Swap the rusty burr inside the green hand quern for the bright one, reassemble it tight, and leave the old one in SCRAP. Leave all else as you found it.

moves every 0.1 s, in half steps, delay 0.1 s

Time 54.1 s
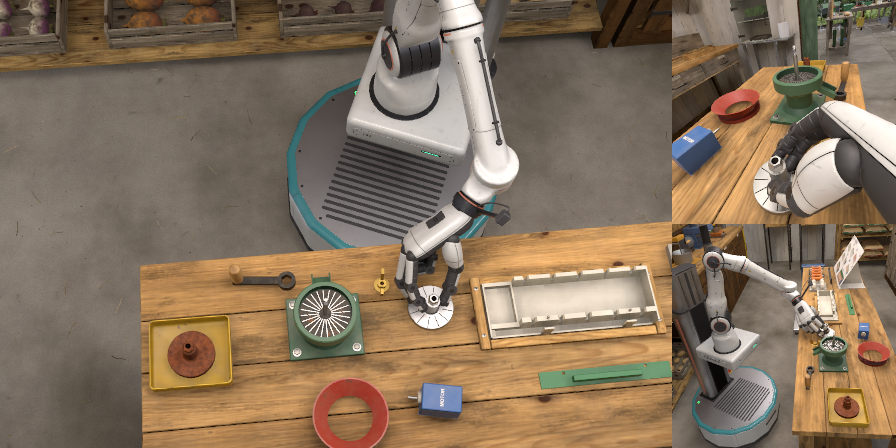C566 R559930396509573433401500487023t521545677i534590678m509589678r486557594l469555585e556835531

Rt502523492i498486496m499485495r500500496l501501496
Rt503526491i498486496m499485494r500500496l501501496
Rm499485494r500500496l501501496
Rr500500496
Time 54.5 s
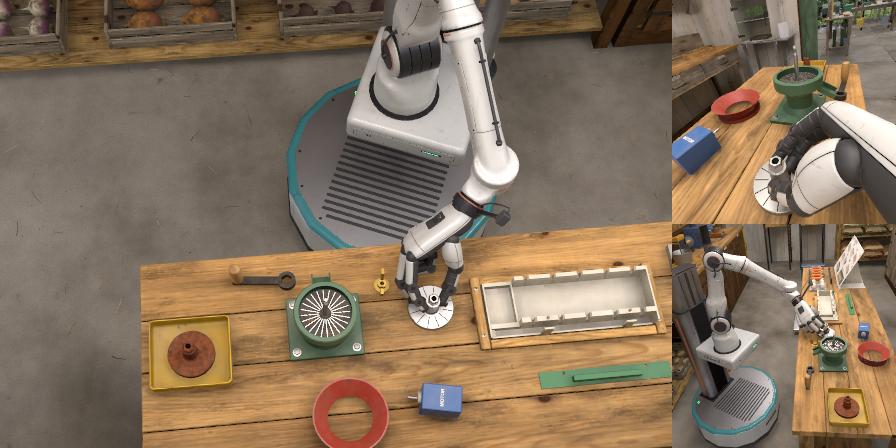C566 R559930396509573433401500487019t521547676i534587678m509587678r486557589l470557580e556835531

Rr500501496l500501497
Rr500501496l500501497
hold
R499496502r499501496l500501497
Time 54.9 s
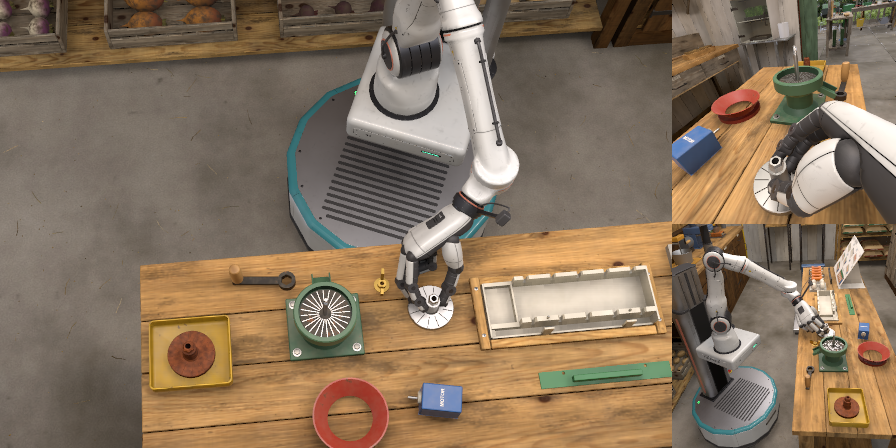C566 R559930396509573433401500487019t521547676i534587678m509587678r486558584l470558576e556835531

R499476502
R497450501r499501497l500501497
R486414496498502499500t503526491r500502498
R468394495
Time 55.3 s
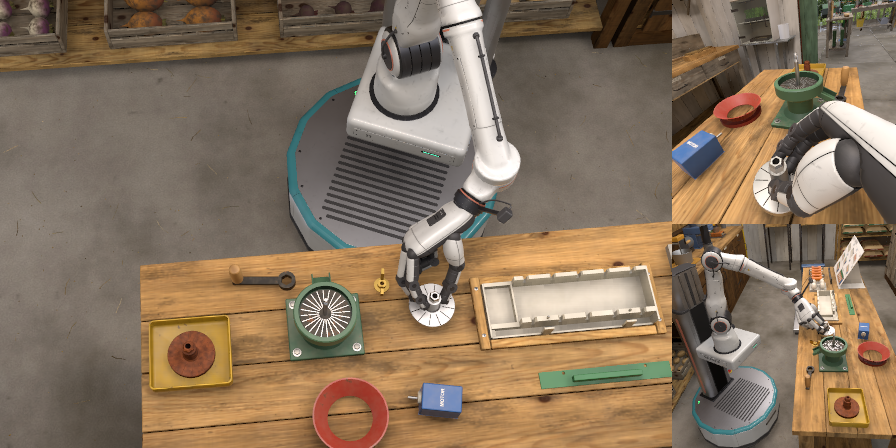C566 R558922395508574433401500487019t521546676i533587678m509587678r486559580l469560572e555834535

R446390489498504499500
R428394485497504501500
R415404482499504502500
R410414484499506502500
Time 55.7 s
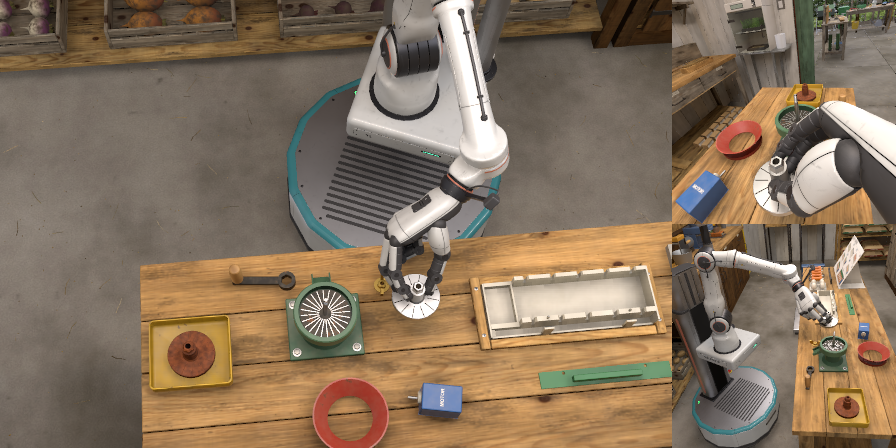C566 R543900392507574433401500490019t521546676i533587678m509587678r486560579l469560572e553834541

R404420482497506501500
R398424484497506501500
R396432487497506501500
R396440487497506501500
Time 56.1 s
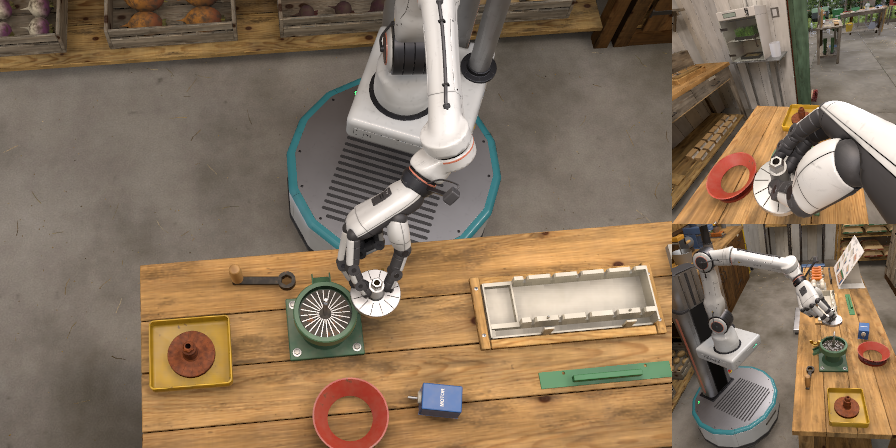C566 R525887388505574433400501493019t521546676i533587678m509587678r486560579l469560572e553834540

R404460490498506503500
R421482493
R453506498
R479518499497502501500
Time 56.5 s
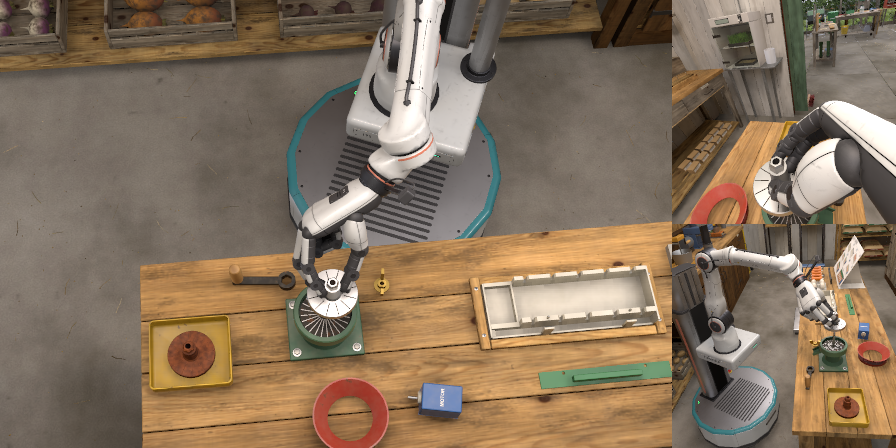C566 R506881385503574433400500495019t520547676i533587678m509587678r486560579l469560572e552834536

R496516502
R501502503
hold
hold
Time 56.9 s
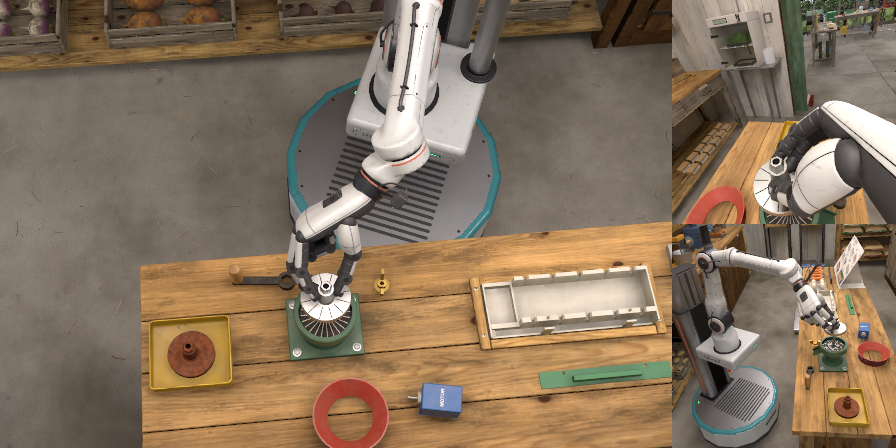C566 R505884385503573432400500496019t520546676i533587678m509587678r486560579l469560572e552834535

R500496504
hold
hold
R501494505
hold
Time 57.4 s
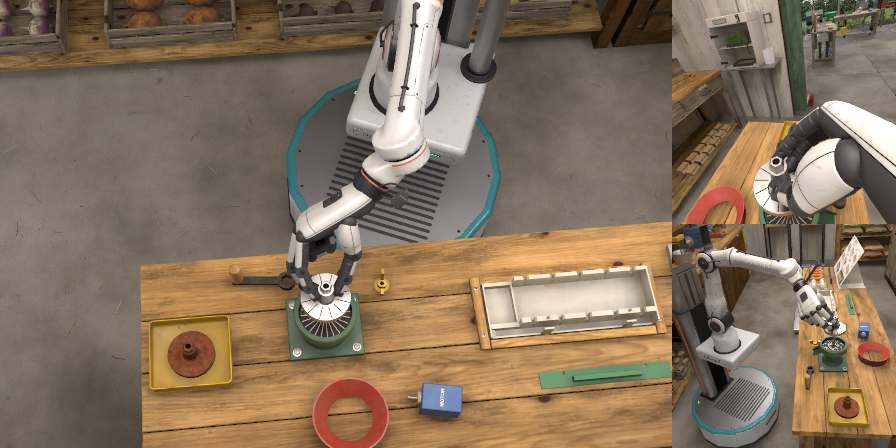C566 R505884385503573432400500496019t520546676i533587678m509587678r486560579l469560572e552834536

R500494504
hold
hold
R500496504
R500500504502500501500
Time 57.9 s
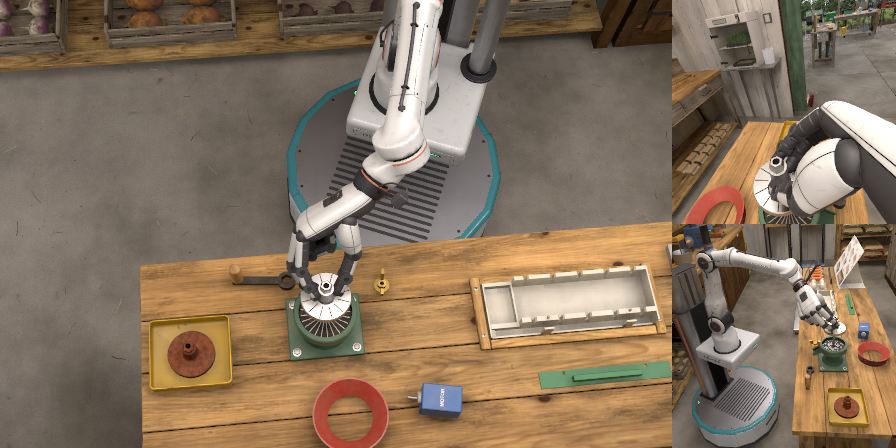C566 R505884385503573432400500496019t520546676i533587678m509587678r486560579l469560572e552834536

R501502503503500502500
R502502501504500500500
R501504503
R498506503
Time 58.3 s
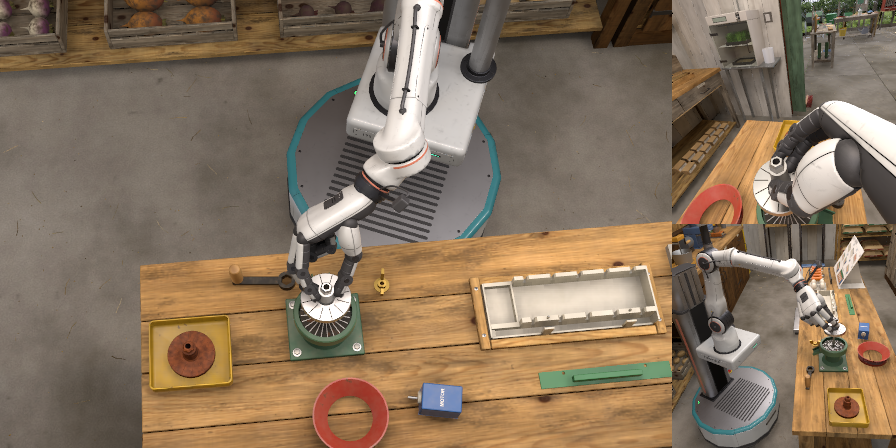C566 R505886385502575434400499496019t520546676i533587678m509587678r486560579l469560572e552834534

R498506503
R500504504t505526491r499501500
R500502504
R500498504
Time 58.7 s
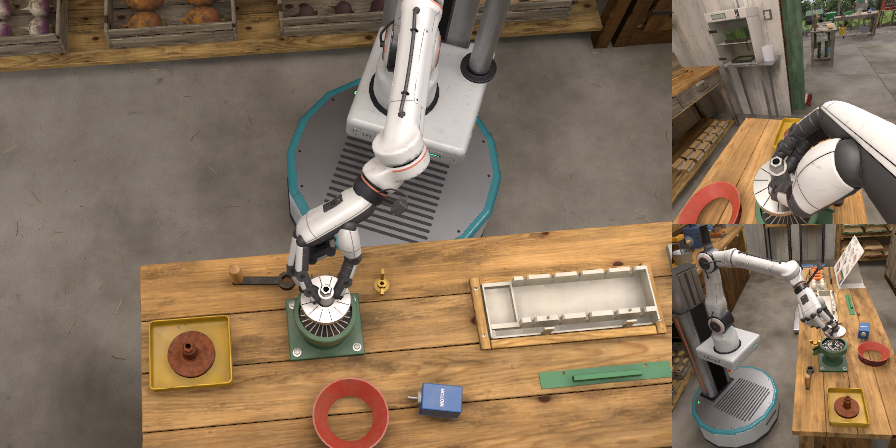C566 R505889385502575434400500496019t521546676i533587678m509587678r486560579l469560572e551834534

hold
hold
hold
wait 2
R501492503
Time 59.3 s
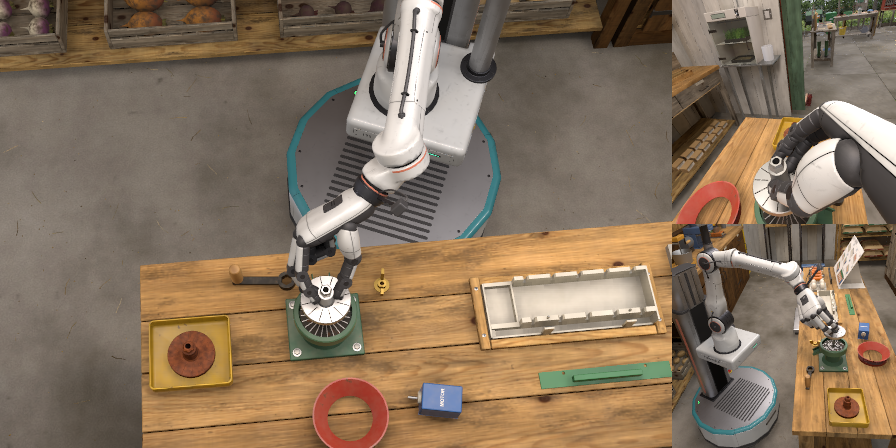C566 R505889385502575434400500496019t521546676i533587678m509587678r485561579l469560572e551834534

hold
hold
hold
R500512504
R500534504
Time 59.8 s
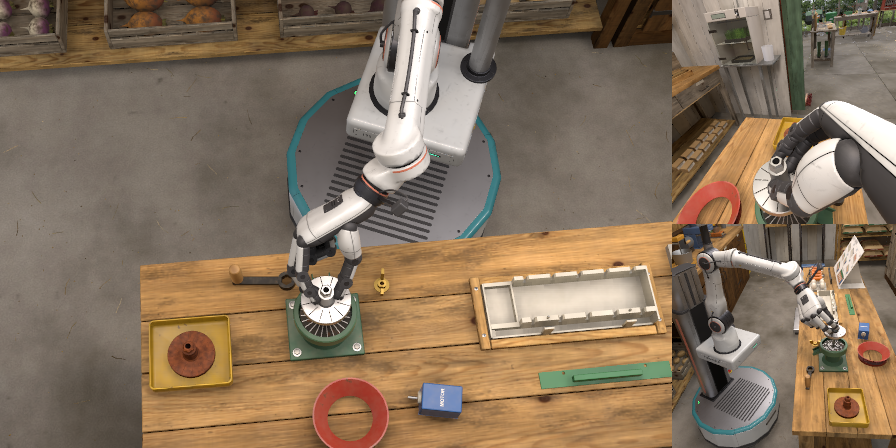C566 R505889385502575434400500496019t521546676i533587678m509587678r485561579l469560572e551834534

R500554504
R500560504
R501552503
R501536503
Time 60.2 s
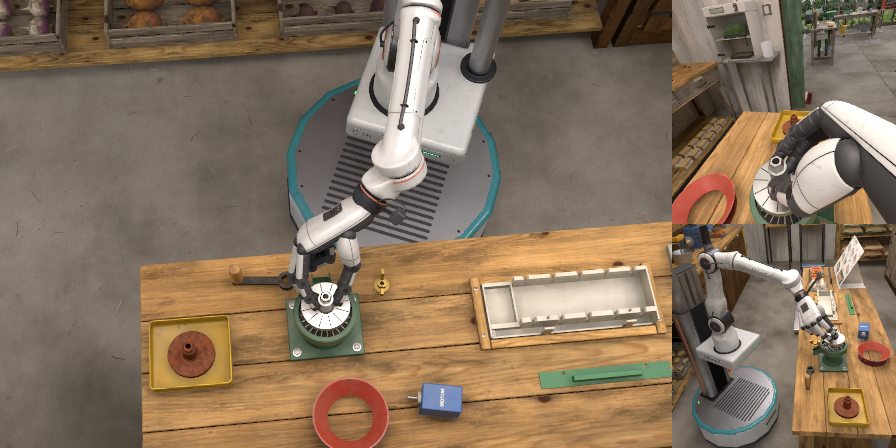C566 R505902385502575434400499496019t521546676i533587678m509586678r485561579l469560572e551835532

R500520504
R500514504
Rt503527491m499487495
hold
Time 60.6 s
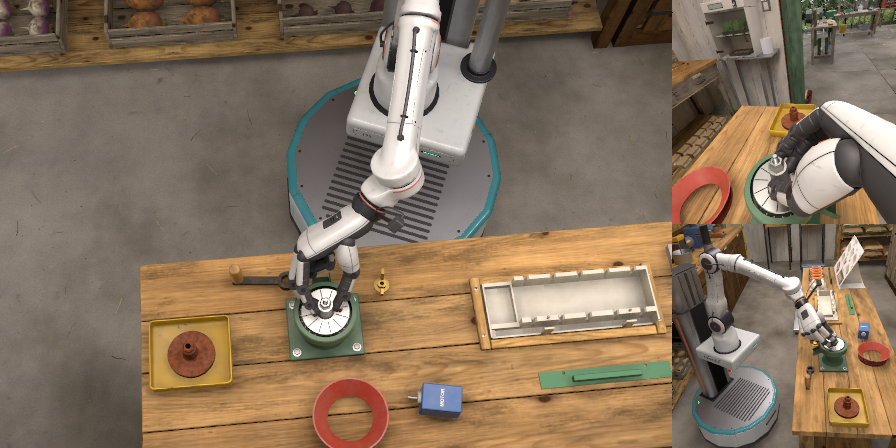C566 R505907385502575434400499496019t521546676i534587678m509586678r485561579l469560572e551835531

hold
hold
R499500502t502514496i499494498m500493497
Rt501500500i500499500m500499500
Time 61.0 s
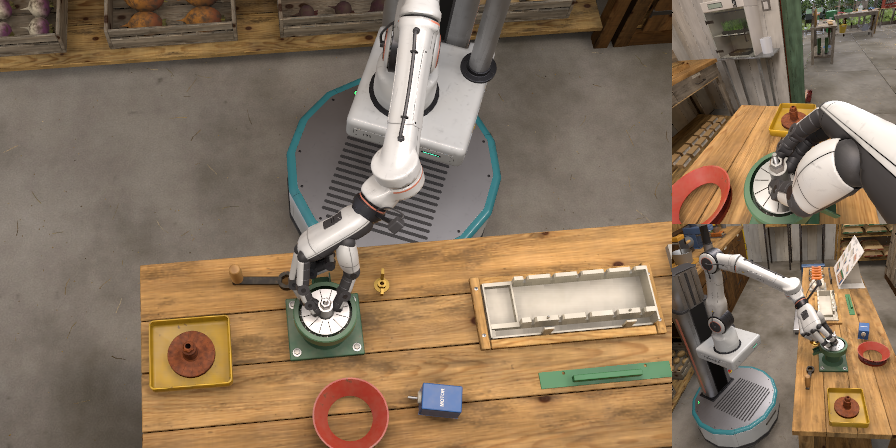C566 R505907385502575434400499496019t520546676i533587678m508587678r485561579l469560572e551835531

Rt500499500i500501500m500501500
R501498503t500499500i500502500m500502500
R501498503t500499500i500502500m500502500
R500492504t500498500i500503500m500503500
R499476513t500494500i500506500m500506500r500500504l501498504
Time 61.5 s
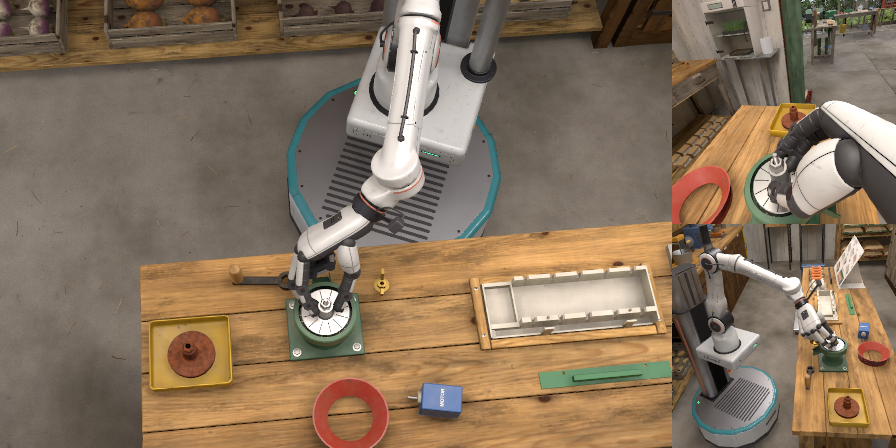C566 R505906385502575434400499496026t520543677i534591678m508590678r485561579l469560572e551835531

R499456521502500501500t501495500i500505500r500498505l500498504
R504434528504496509500i500502500m501503500r500497509l501497508
R511422528505490519500t501499500r500498507l500499505
R528428516506488525500r500500505l500500504
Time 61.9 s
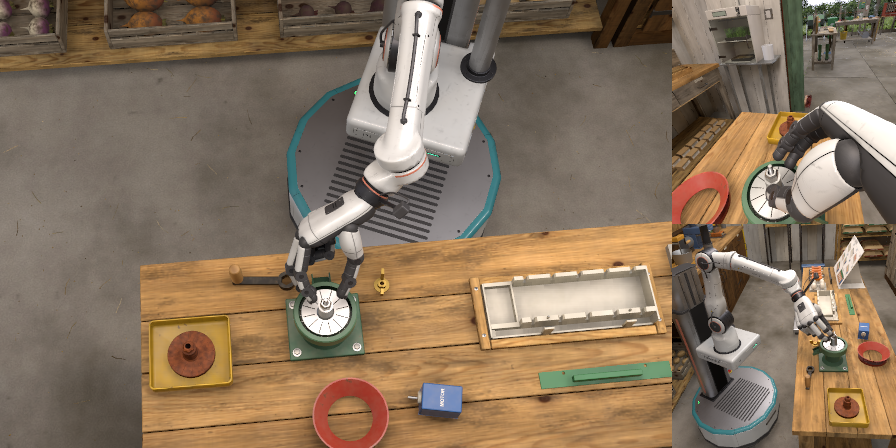C566 R506894390499576436401492492035t521539677i534595678m509595678r486558589l469556580e552834539

R544446500508486526500r500500503l501500502
R562480478509482531500r500500503l501500502
R570512460509480536500l501500502
R570536448510480538500r500499502l501500502
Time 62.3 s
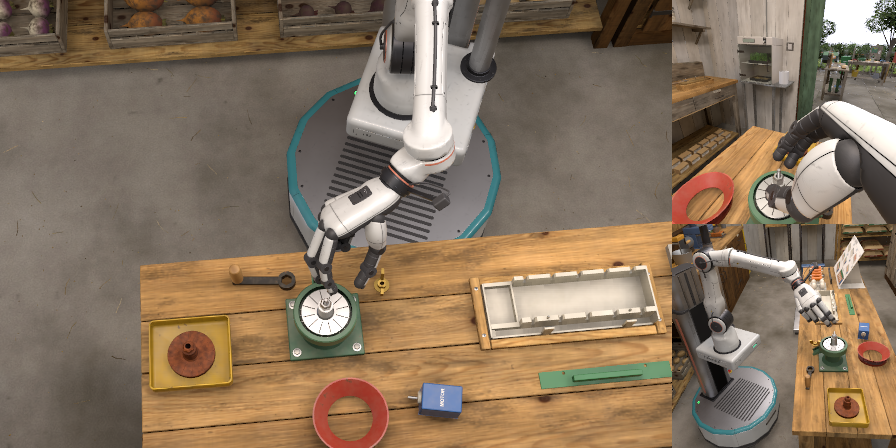C566 R517888387488579440407471479035t521538677i534595678m509595678r486558592l469556583e553834538

R568548445511478541500
R560556445511476541500l500499501
R556564445511476541500l500499501
R548570442510478538500
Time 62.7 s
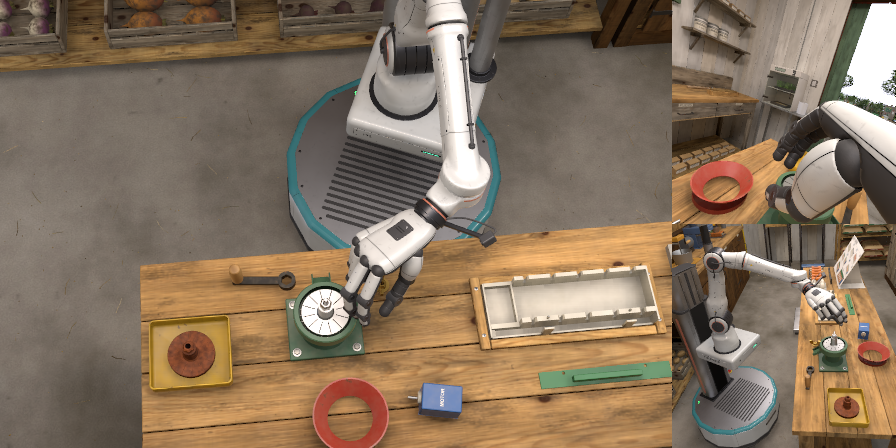C566 R528898377474579444422449464035t521538677i534595678m509595678r486557594l469556584e554835528

R542576441510478538500
R530578441508478537500
R517578443508480533500
R503562455504486521500
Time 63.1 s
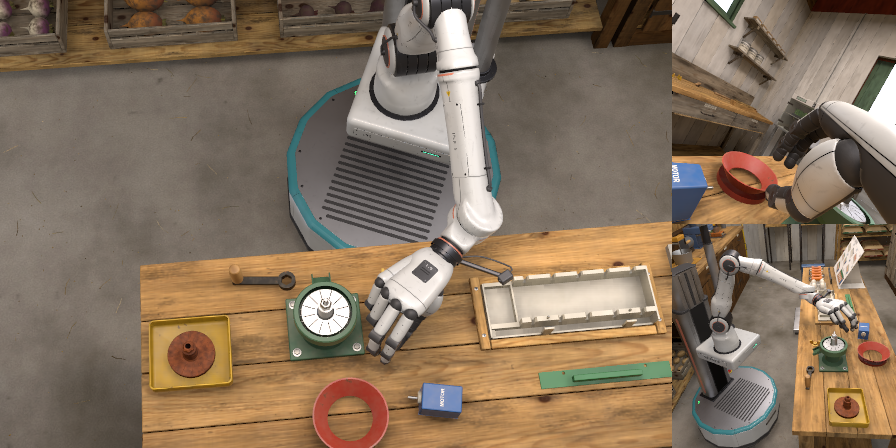C566 R535913364461574445446433449035t521538677i534595678m509595678r486557594l469555585e558840511

R491542472501492510500
R490520489
R494506499
hold
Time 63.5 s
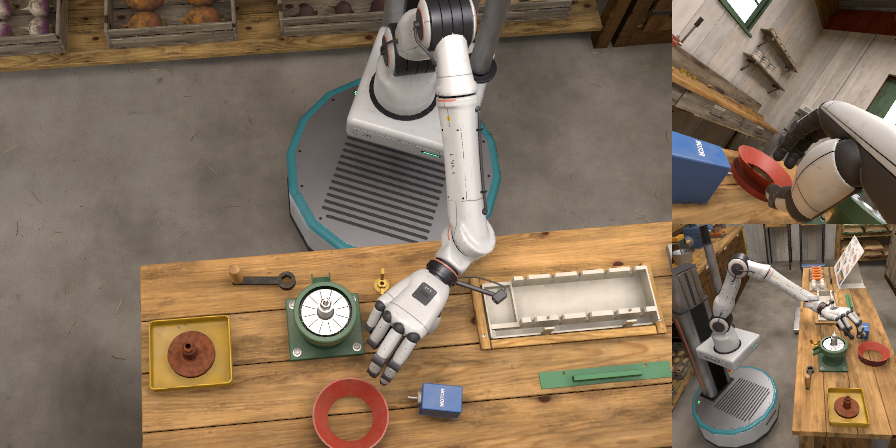C566 R535921358458572445454431445035t521538677i534595678m509595678r486557594l469555585e559844502

hold
hold
R491514492t500503500i500497500m500496500
R481530482t500508500i500491500m500494500
R475538476t500510500i500494500m500494499
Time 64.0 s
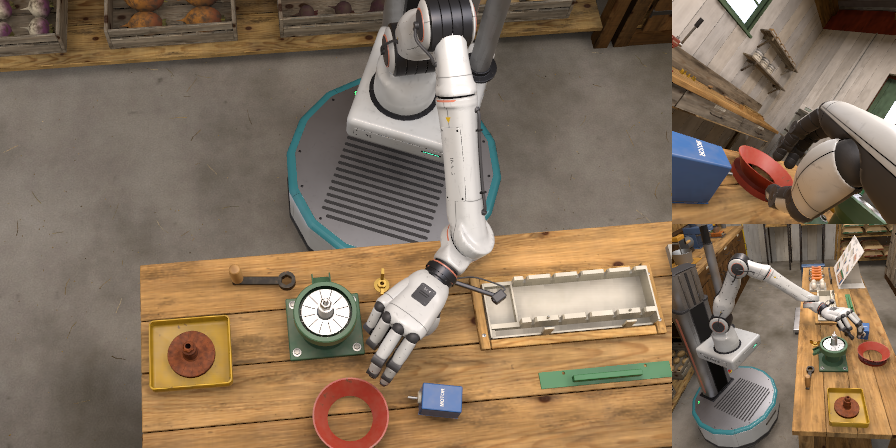C566 R533923356458572445453431445031t521540677i534593678m509593678r486557594l469555585e559845499

R477532477t500504500i500494500m500494500
R481528482t500503500i500496500m500495500
R488520486t500504499i499496499m500497499r500500499l501500499
R492510493t500501500i500499500m500498500r500501500l501500500
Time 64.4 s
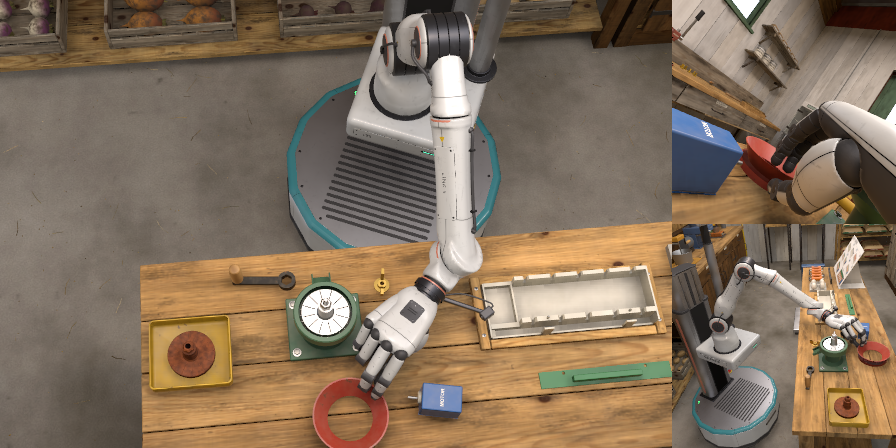C566 R529931351458572445453431445016t522547677i534584678m509585678r486557594l469555585e558849492

Rt500503499i500498499m500498499
Rt500507498i500496499m500495499r500501496l500501497
Rt500499500i500501500m500501500r500499500l500501500
Rt500498502m500499501r500500501l500500501
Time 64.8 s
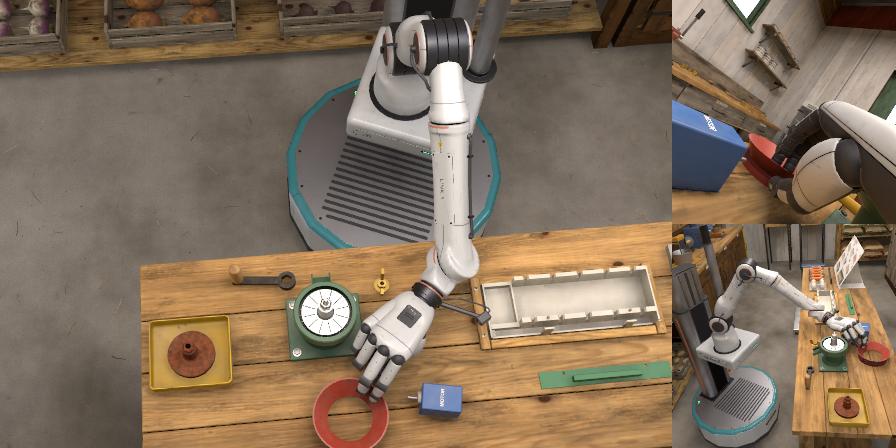C566 R529931350458572444453431445007t522553675i533582677m509582677r486558592l470556583e558850492

Rt500500502m500501501r500500502
Rt500504500
Rt500506500
Rt500506500
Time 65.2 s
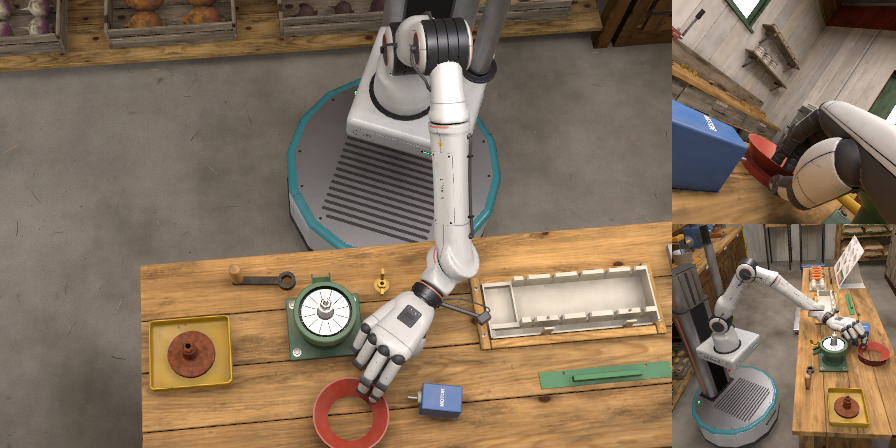C566 R529931350458572444453431445009t522553677i534584678m509583678r486557594l470556584e558850492

hold
Rt500504499i500498500m500497499
Rt500505497i500497499m500495498r500500498l501500498
Rr500500497l501500497
Rt500506498i499497499m499495498r500501496
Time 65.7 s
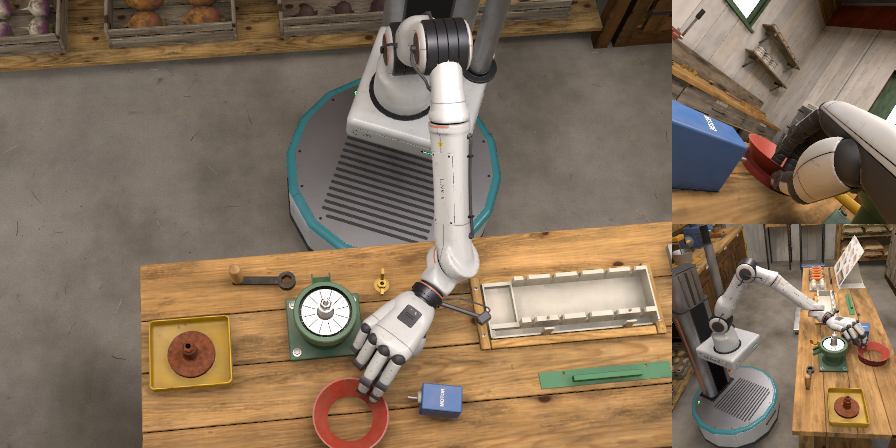C566 R529931350458572445453431445003t522558676i534583677m509582678r486557592l470556583e558850492

Rr500501497l500501497
Rt501506498i499497499r500501497
Rt501507498m500495498
Rt501508498i500496499m500494498r500500498l500500499
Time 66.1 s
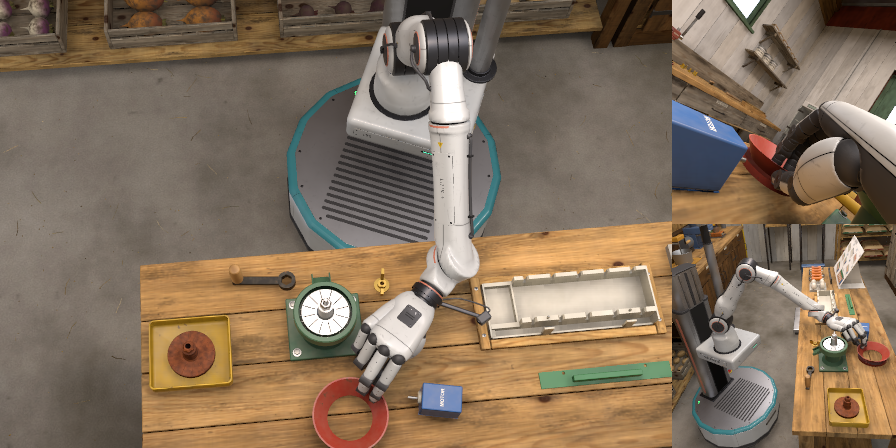C566 R529931350458572444453431445000t521560675i533582677m509581678r486558588l470557580e558849492

Rt501508497l500500498
Rt501509497i499495499m500493497r500501498
Rt501510497
Rt501511496i499495498m499493497
Rt501512496i499494498m499492497r499500499l501501499
Rt501513495r499500498
Rt501514495i499493498m499491496l501501498
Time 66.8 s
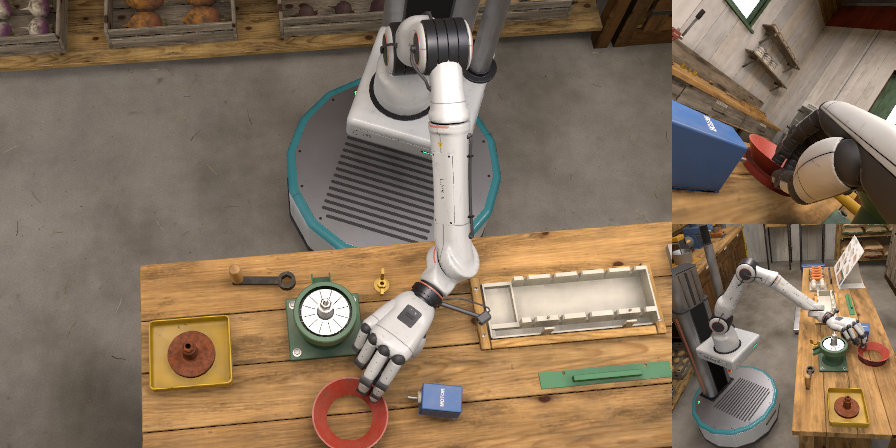C566 R529931350458572444453431445000t522561675i533581677m509581678r486559585l470558577e558850492

Rt501515495r500501498
Rt501516494i499492497m499490495l500500499
Rt502517493
hold
Rt502519492i498491497m500489495r500501499l501500499
hold
R498494503t502521492i498490497r500501498l500501498
R498474503
R497450501t502522491i498489496m499488494
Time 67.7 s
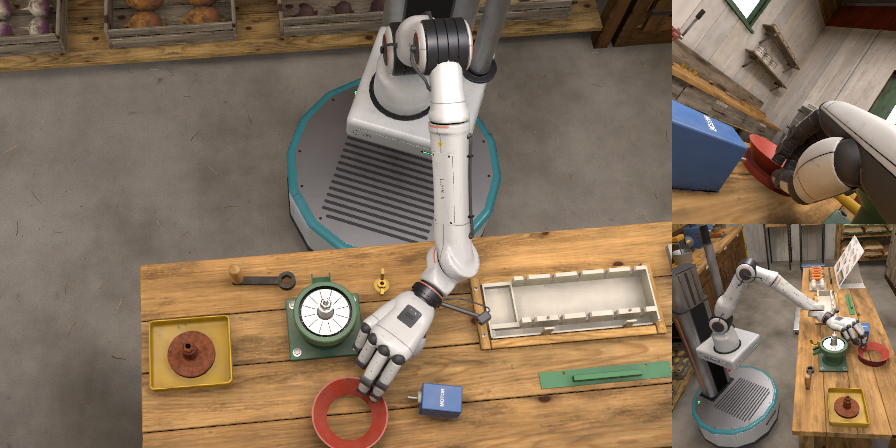C566 R528931351458572445453431445000t521561675i533581678m509580678r486560582l469559574e558849493

R497432494498502503500t502523490m499487494r499500499
R495422488496506507500
R494406490492512509500t502523490i498487495r500501498l501501499
R490388497490518513500
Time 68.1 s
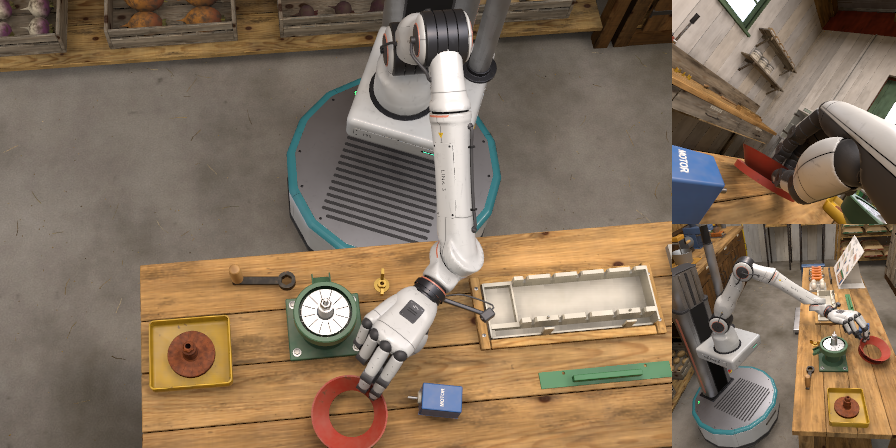C566 R528916349454570445454428448000t522562675i533582678m510581678r485560581l469559573e558847496

R489386519489522514500
R490392545488524516500
R489406570486524515500m498485493
R490424587487526513500
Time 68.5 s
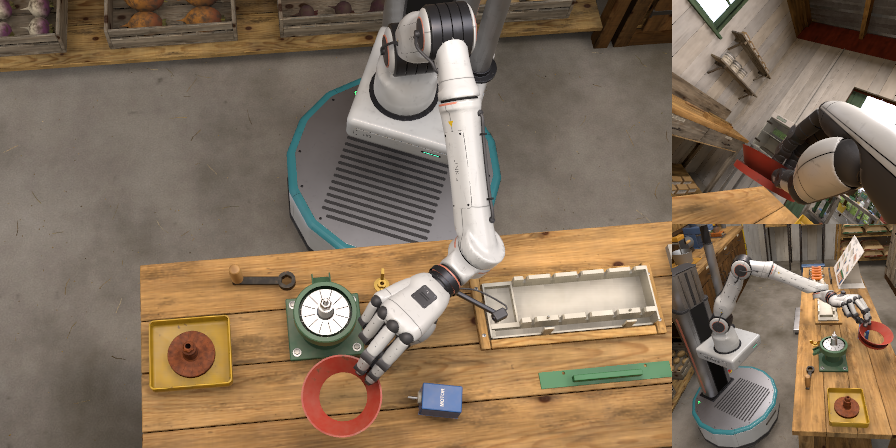C566 R525895353441562448454421459000t522562675i533582678m510581678r486561580l469560572e560845499

R490444603490526513500
R490462611491526511500
R490486611492524509500
R494508601494522506500
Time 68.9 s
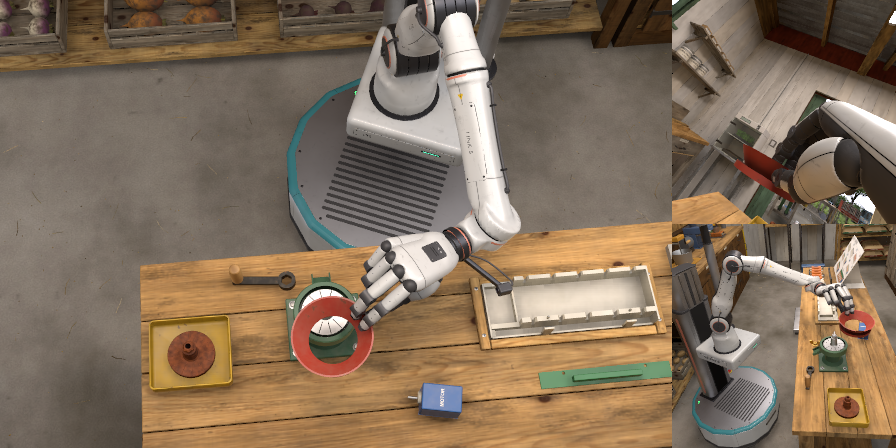C566 R522881377426551456455414476000t521562675i533582678m508581679r486561580l469560572e560839512

R495530571495518504500
R497546540498512503500
R497560517
R497560505
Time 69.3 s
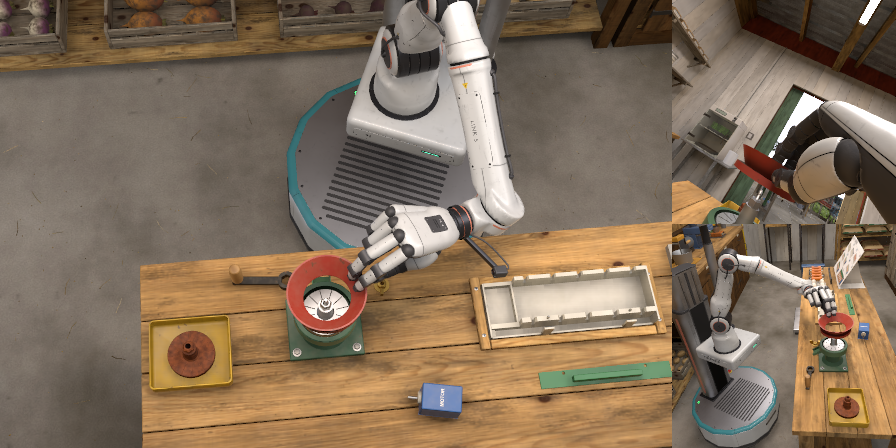C566 R521889390421548462455413483000t521562675i533582678m508581679r486561580l469560572e561839512

R497554501
R499542502
R498522503
hold
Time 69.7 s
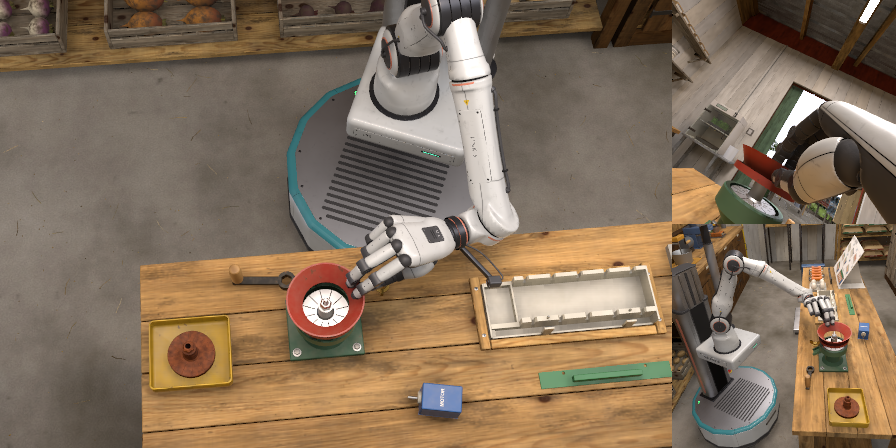C566 R521900390421548463455412483000t521562675i533582678m508581679r486561580l469560572e562841508

hold
R501498503
Rt502522491m500485492
R499504502
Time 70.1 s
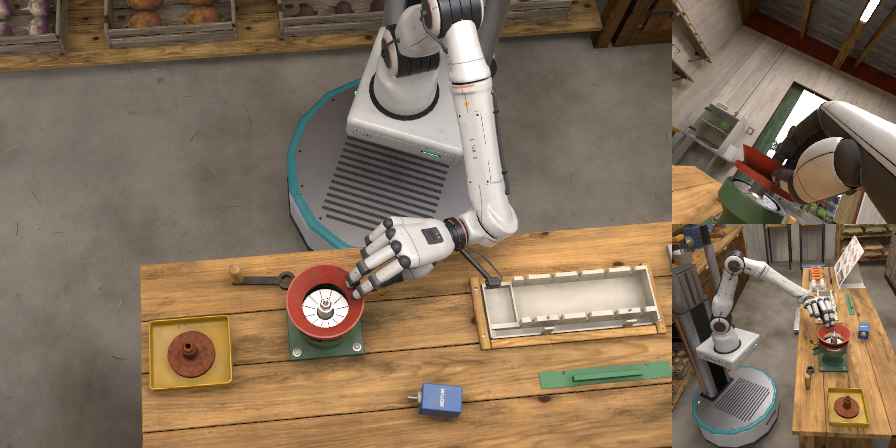C566 R521900390421548463455413482000t521562675i533582678m508581679r486561580l469560572e562841508

R497510501499500502500
R497512501500500504500
R499512502500500504500
R498512503498500503500
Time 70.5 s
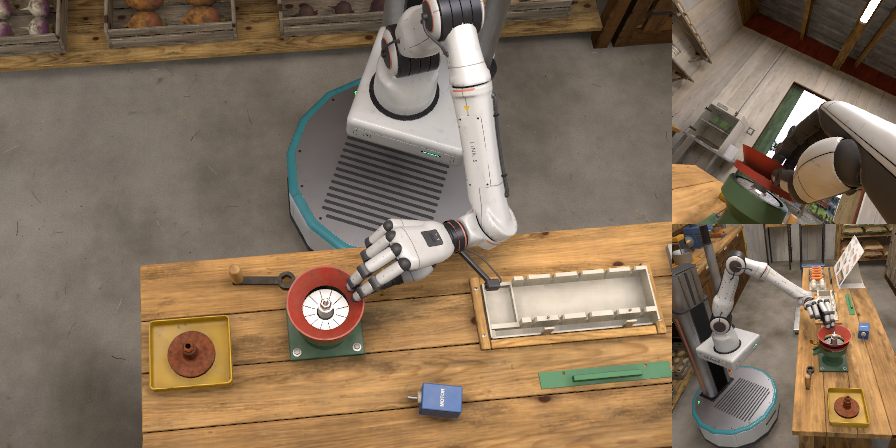C566 R521902390420547463456412482000t522562675i533582678m510581678r486561580l469560572e563842506

R496514502498500503500
R497512501
R499512502
R501512503
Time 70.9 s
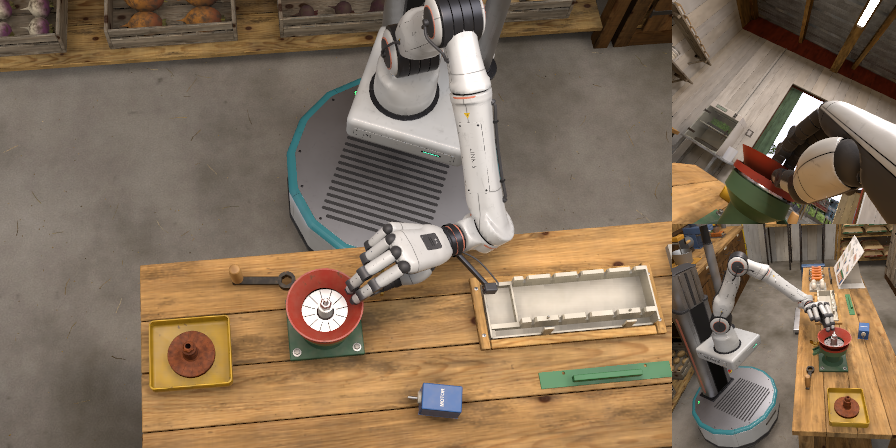C566 R521905390419546463457411483000t522562675i533582678m510581678r486561580l469560572e563843504

R500512504
R498508503
hold
R499498502
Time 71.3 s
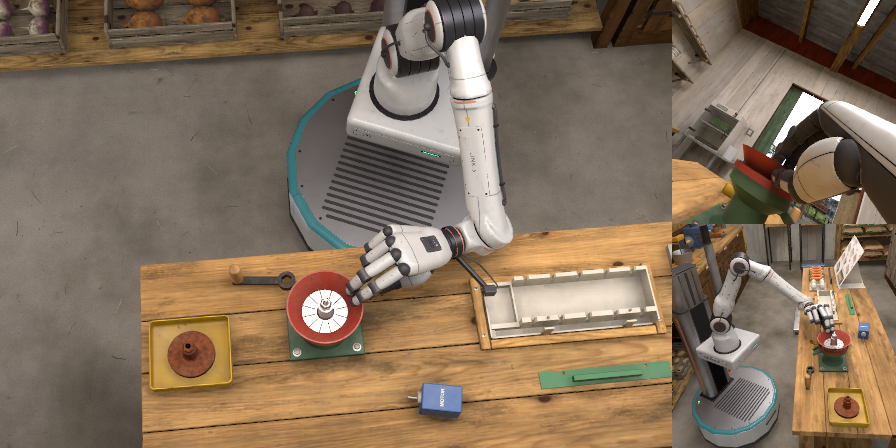C566 R521908390419546463458411483000t522562675i533582678m510581678r486561580l469560572e564844502

hold
Rt501516494i498490496m498488494
R498500503t500505498i499497499m499496498
Rt500499500i500501500m500501500
Ri500501500m501501500
R499498502t500498500i500501499m501501499
Rt500497500i500502499m500501499
R502496504t500490501i500505500m500505500r500499502l500499502
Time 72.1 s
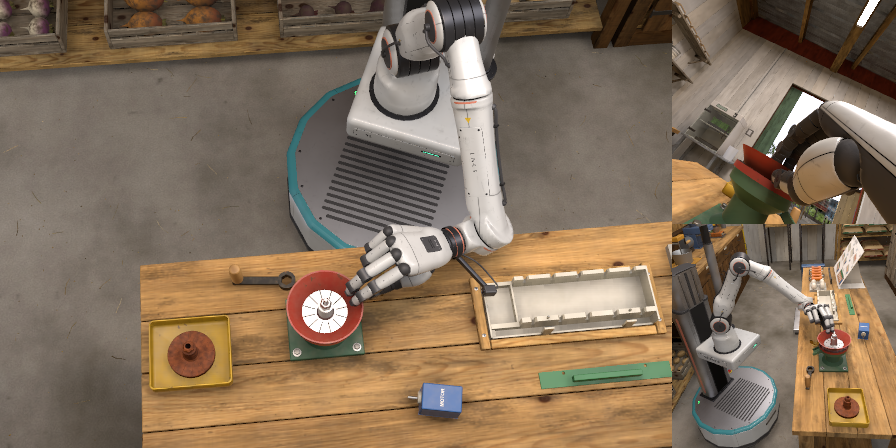C566 R521908390419546463458411483002t522561675i533585677m511584678r486561580l469560572e564844502

R519486511t499480501i500511500m499510499r500500505l499500504
R533478519t499472501i500514500m499513499r500499506l500498505
R538468530497502494500t500478501r500499504l502497508
R529464538492502486500t500492501i500504501r500496506l502497505
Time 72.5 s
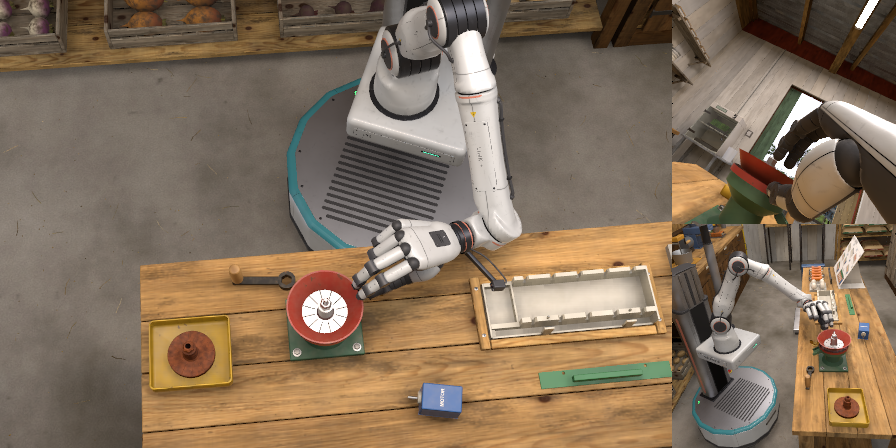C566 R527904393420546462456412484043t521534676i533599678m509597677r486560586l469557579e565842506

R498462547489502479500t500501501i500499501r500497505l501498504
R459468554486504473500i500498500r500498505l500500503
R425476553483504466500l500500503
R406484549478504462500r500500503
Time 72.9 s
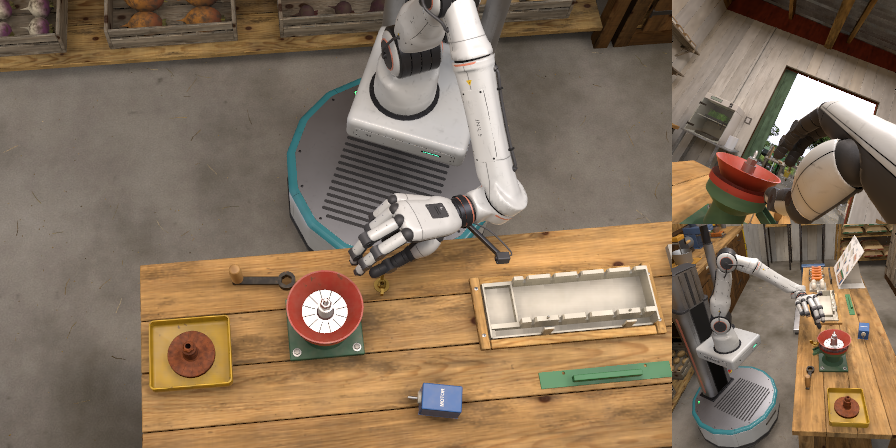C566 R521898404429557458440421494042t521535677i533598678m509598677r486557592l469556584e559836522

R401492546475506460500
R401496541475506460500
R401500537476506458500
R403502534478506459500
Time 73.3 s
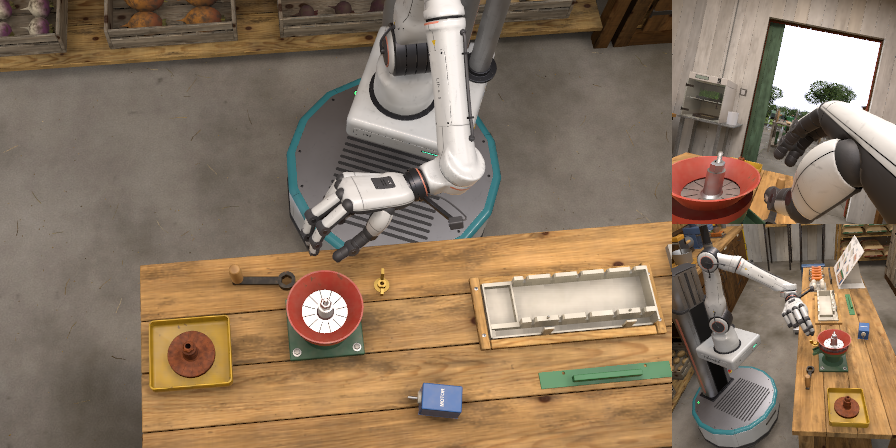C566 R503898411445567450421440508042t521535677i533598678m509598677r486557594l469556585e554834535

R400506532477506461500
R397512529477508461500
R393520527476508458500
R391526524477506461500
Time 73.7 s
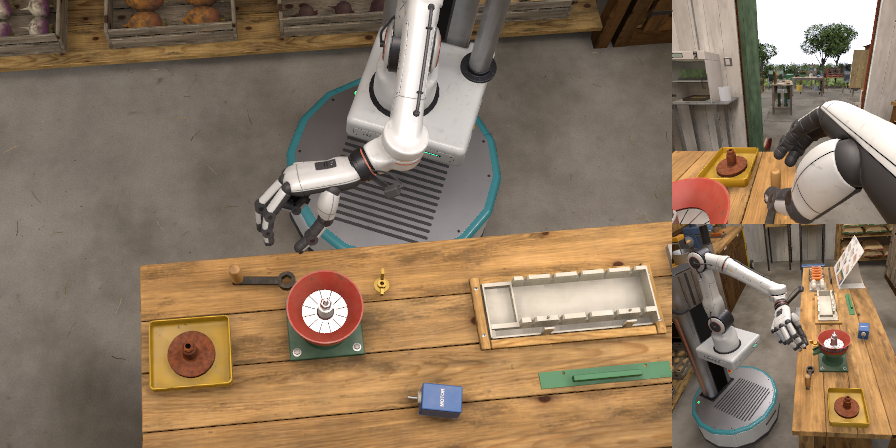C566 R483901416464571440407469519042t521535677i533598678m509598677r486557594l469556585e553834547

R398536516479506464500
R413544506482506471500
R442546496488504481500
R473540491494504490500
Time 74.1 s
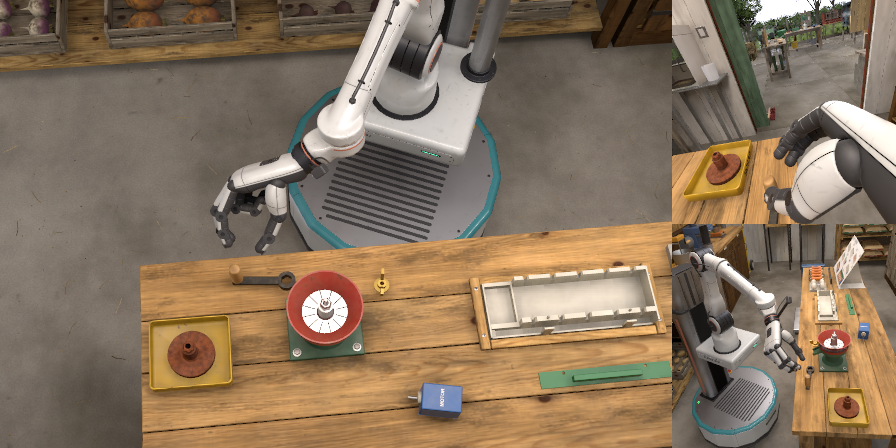C566 R463911417482568429403499524042t521535677i533598678m509598677r486557594l469556585e553834543

R493522491
hold
hold
R499500502
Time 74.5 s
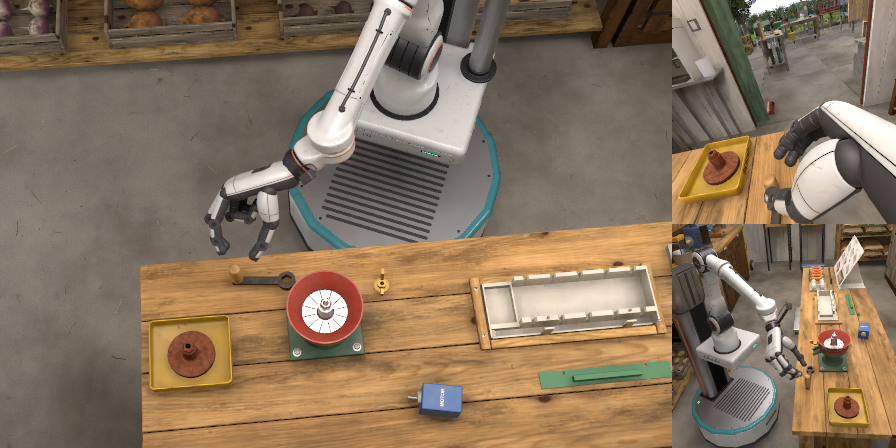C566 R462914416482568429403501526042t521535677i533598678m509598677r486557594l469556585e552834540

hold
hold
R500500500
hold
R500500500
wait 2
R498518492
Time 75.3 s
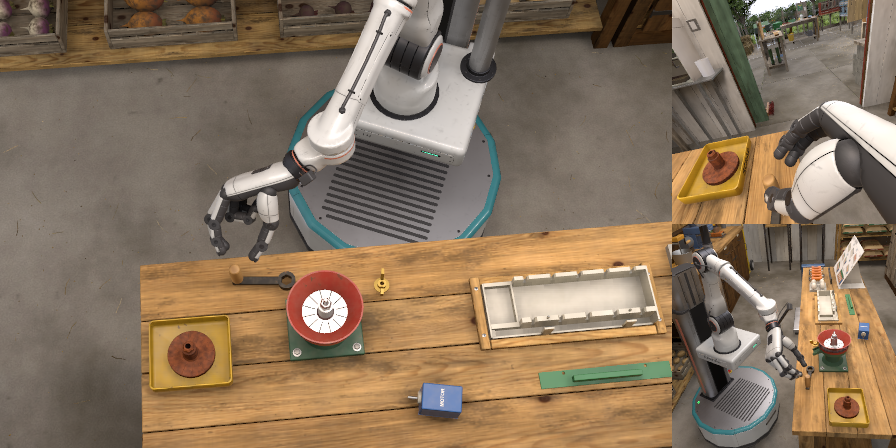C566 R462914416481568429403500526042t521535677i533598678m509598677r486557594l469556585e551834540

R497538482
R495550476
R494546478
R495538481
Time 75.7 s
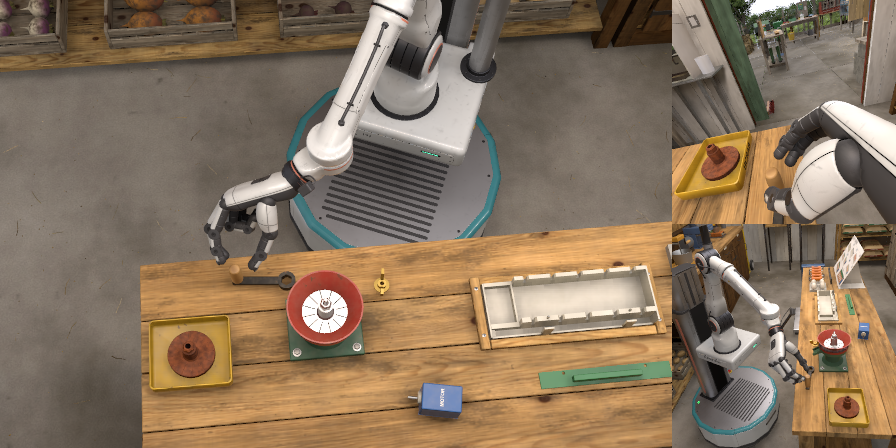C566 R461922412482568429403500526042t521535677i533598678m509598677r486557594l470556585e548835532

R498528487
R499514495
hold
hold
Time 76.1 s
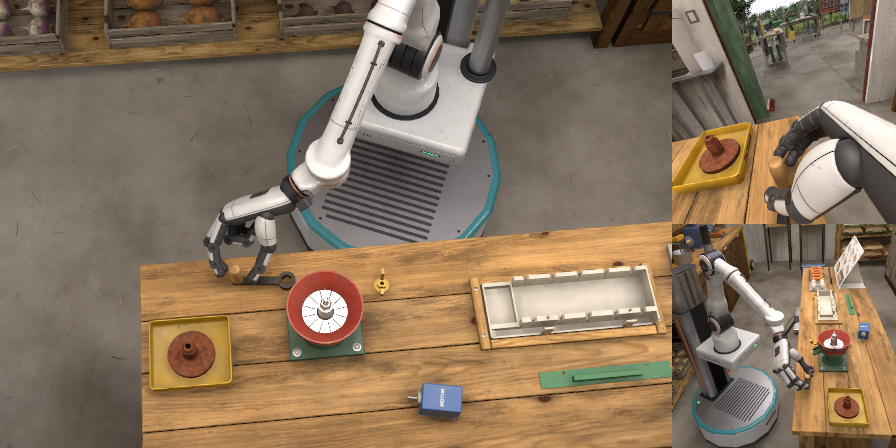C566 R460927409481568429403500526042t521535677i533598678m509598677r486557594l469556585e546835528

hold
hold
R502498501
hold
hold
R501498503
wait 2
Rt500503500i500498500m500498500
Rt500505500i500496500m500496500
